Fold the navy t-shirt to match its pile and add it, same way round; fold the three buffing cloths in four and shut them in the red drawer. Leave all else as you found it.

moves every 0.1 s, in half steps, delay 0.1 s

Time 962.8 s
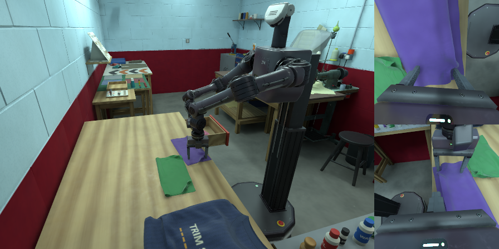C525 R518652529523564427404502472000e559595626 L513665495500600500600500507085e556554450

L513504500500500500506
L513504500
L511504500
L511504500
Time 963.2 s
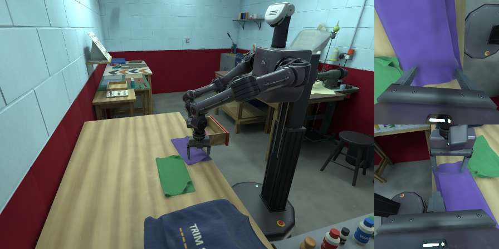C525 R518652529523564427404502472000e559595626 L514665495500600500600500507097e556554449

L513504500
hold
hold
hold
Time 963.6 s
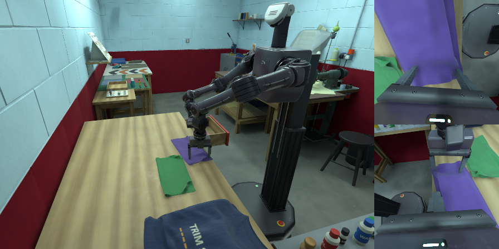C525 R518652529523564427404502472000e559595626 L516665495500600500600500507097e556554448

L502498501500500500500
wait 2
L503500499
hold
L503500499500500500504
hold
L503500499500500500508
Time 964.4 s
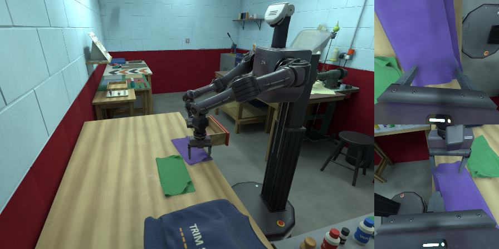C525 R518652529523564427404502472000e559595626 L516665495500600500600500507097e556554448

L506502500
L509504499
L509504499
L509502499
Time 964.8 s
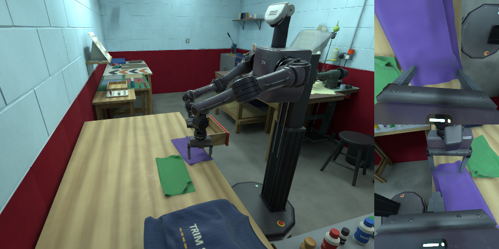C525 R518652529523564427404502472000e559595626 L516665495500600500600500507105e557554448

L511496500
L509486499
L504474499
L502468501
